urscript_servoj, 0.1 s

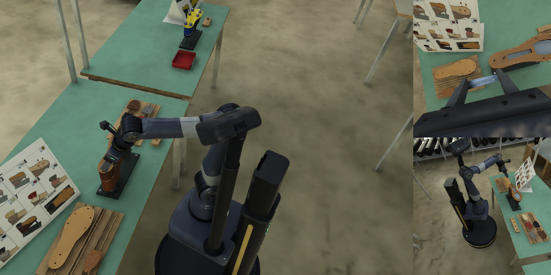R joints -42 -2 86 -13 71 28, 381 223 296, 46 12 -88, 26 -97 0, 63. Torso joints 369. Base. Camera -262 831 1318, 28 -64 -72, -88 -48 8
servoj([-0.7267, -0.0361, 1.4993, -0.2257, 1.2408, 0.4946])
rq_move(108)
set_torso([0.369])
set_base([0.000, 0.000, 0.0000])

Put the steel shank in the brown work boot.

servoj([-0.5555, -0.0663, 1.4926, -0.1512, 1.2461, 0.3138])
rq_move(114)
set_base([0.000, 0.000, 0.0001])
